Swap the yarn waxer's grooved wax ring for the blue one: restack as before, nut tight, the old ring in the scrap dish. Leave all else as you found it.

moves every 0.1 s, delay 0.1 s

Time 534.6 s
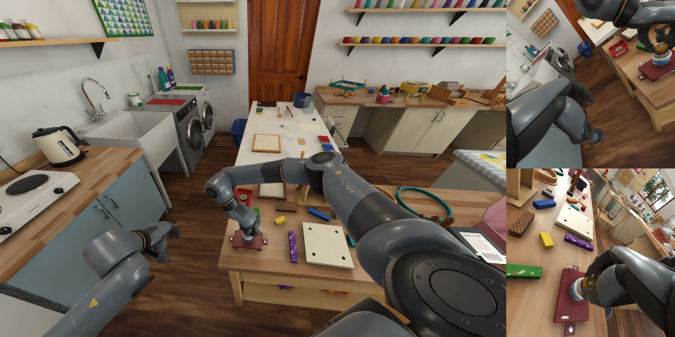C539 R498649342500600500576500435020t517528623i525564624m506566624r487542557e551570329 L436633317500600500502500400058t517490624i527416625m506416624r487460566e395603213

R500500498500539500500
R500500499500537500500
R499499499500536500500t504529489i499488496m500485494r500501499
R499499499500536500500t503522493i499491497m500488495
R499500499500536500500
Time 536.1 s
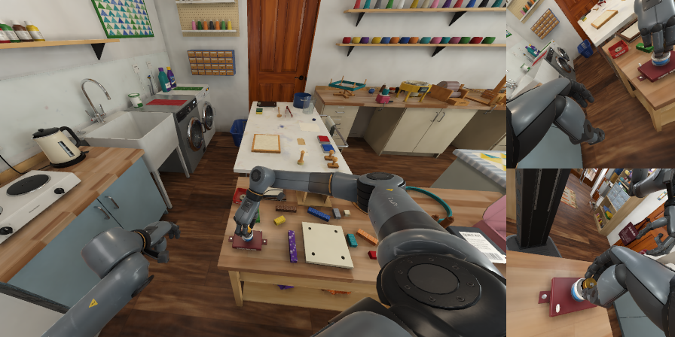C539 R499649341501600499439500421019t516529623i525563624m506567624r486543556e580576320 L436632317500600500502500400058t517490624i527416625m506416624r487460566e395603213

hold
R499500501501504501500
R499500500501509501500
R499500500501512501500
R499500501501513501500
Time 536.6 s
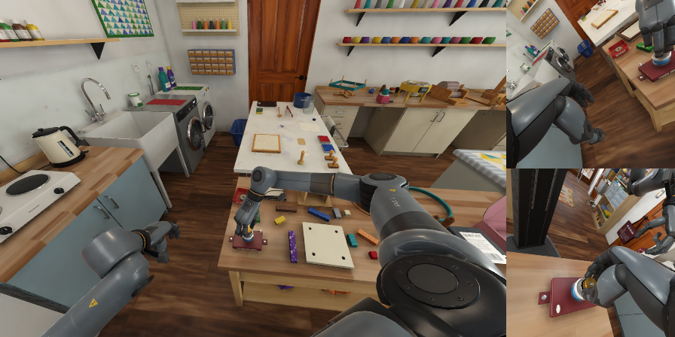C539 R498649341500600500433500426019t515529623i525562624m506567624r486543556e583576319 L436632317500600500502500400058t517490624i527416625m506416624r487460566e394603214

R498500501500513500500t509532487
R499500500500499500500
hold
hold
hold
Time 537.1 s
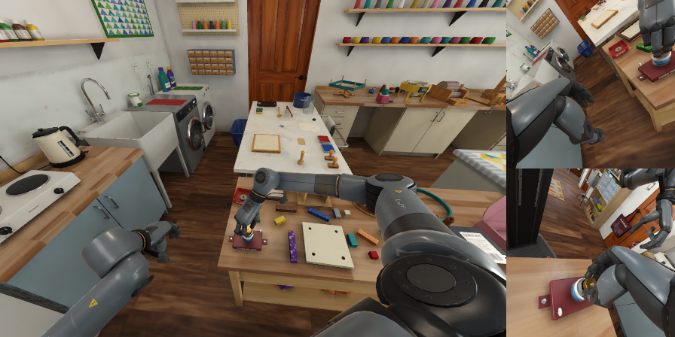C539 R498649340500600500429500430020t515528623i525562624m506567624r486543556e584575318 L436632317500600500502500400058t517490624i527416625m506416624r487460566e395603213

R500500500
Rt508528489i499490496m500484493
Rt503512497i500496499m500493498
Rt500499500i500501500m500500501
R500499500t500499500i500501500m500501500
Rt500499500i500502500m500502500
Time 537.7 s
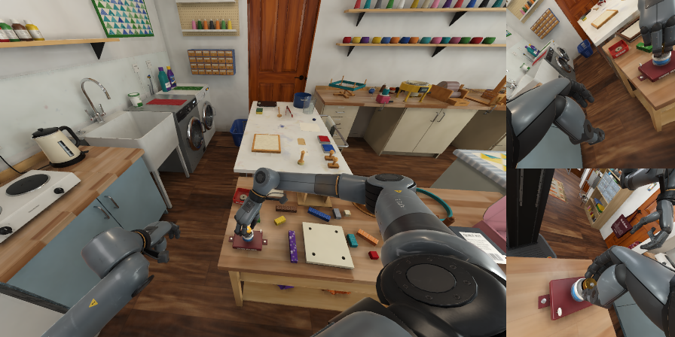C539 R498649341500600500429500430024t514526623i525564624m506569625r486543556e584575319 L436632317500600500502500400058t517490624i527416625m506416624r487460566e394603214

R500495501t501499500i500502500m500502499
R500488500t501496500i500504500m500504500r500500501
R500477498t501490500i501512500m500509500r500499505
R501468496t501488500i501513501m500511500
R504461491m500506500r500499505
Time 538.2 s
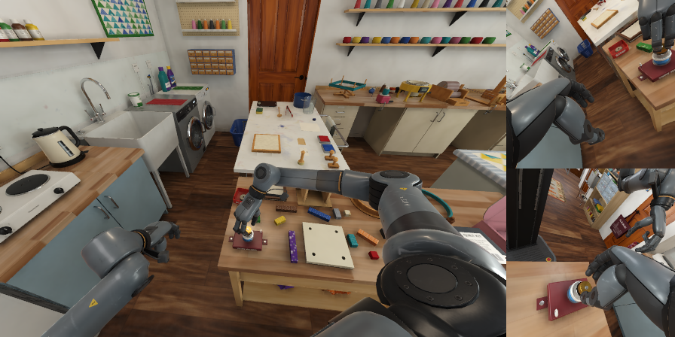C539 R498640340500600500428500430043t516517623i526575624m506578625r487542560e586571319 L436632317500600500502500400058t517490624i527416625m506416624r487460566e395603213

R506459486t501496500r500499505
R506465485r500499505
R505475488i500501500r500499504
R503487493r500499502
hold
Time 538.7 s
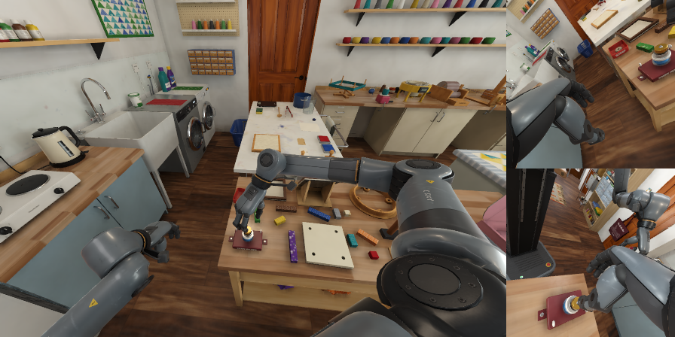C539 R501624334500600501428500430050t517513623i527580625m506580625r487541566e593563316 L436632317500600500502500400058t517490624i527416625m506416624r487460566e394603214

hold
R500500500
hold
hold
hold
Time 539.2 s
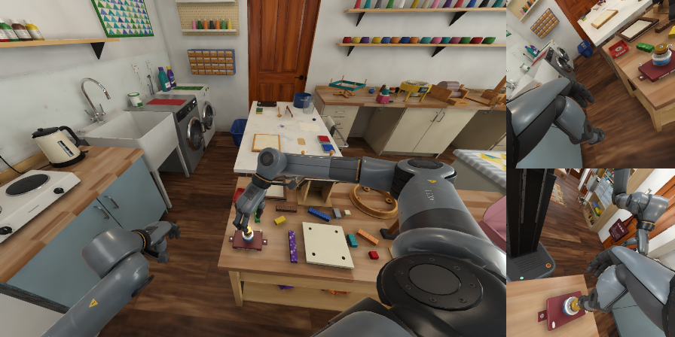C539 R501624334500600500428500430050t517513623i527580625m506580625r487540567e593563316 L436632317500600500502500400058t517490624i527416625m506416624r487460566e394603214

hold
hold
hold
R500500500
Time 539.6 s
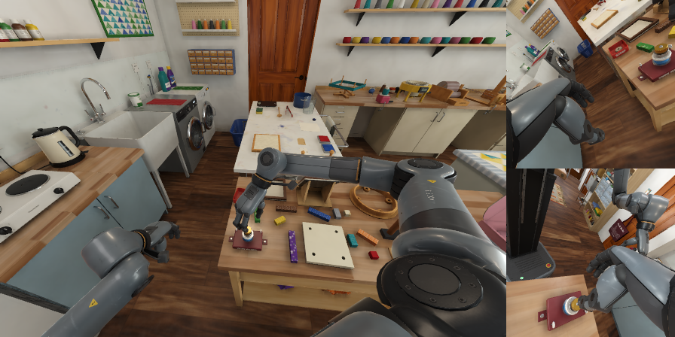C539 R501624334500600500428500430050t517513623i527580625m506580625r487540567e593563316 L436632317500600500502500400058t517490624i527416625m506416624r487460566e394603214

done
